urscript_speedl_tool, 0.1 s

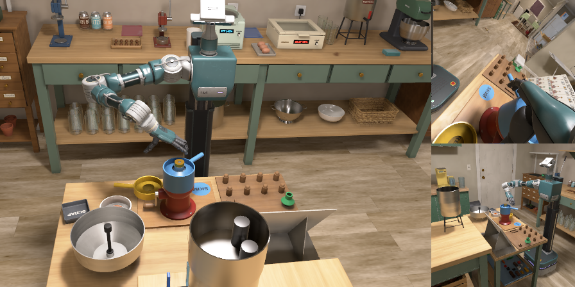R -126 981 1369, 0 100 -1, 98 0 18, 96, tips 15 -31 111, 21 125 112, 4 125 113, -12 126 109, -29 120 89. Base. Camera 1209, 4 56 83, 100 -8 0

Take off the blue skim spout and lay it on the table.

speedl(in_tool([-0.174, 0.103, -0.076, -0.03, 0.00, 0.66]), a=5)
rq_move(0)
set_thumb([0.000, 0.000, 0.000])
set_index([0.000, 0.000, 0.000])
set_middle([0.000, 0.000, 0.000])
set_ring([0.000, 0.000, 0.000])
set_little([0.000, 0.000, 0.000])
set_base([0.000, 0.000, 0.00])
